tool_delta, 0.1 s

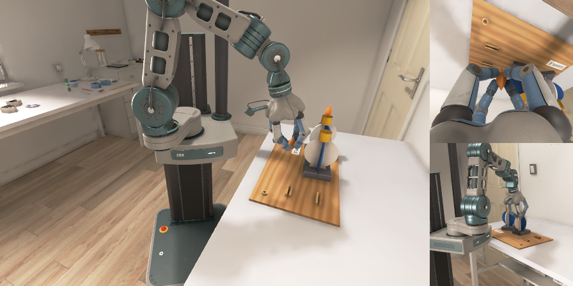R 228 326 606, 30 95 -2, 72 -22 65, 19, tips 0 -18 157, 19 0 158, 0 20 157, -19 0 157. Base. Camera 503, -1 47 88, 100 1 0

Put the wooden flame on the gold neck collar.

R486550488501500500485t500506497i490500495m500491496r510500495 B500500500
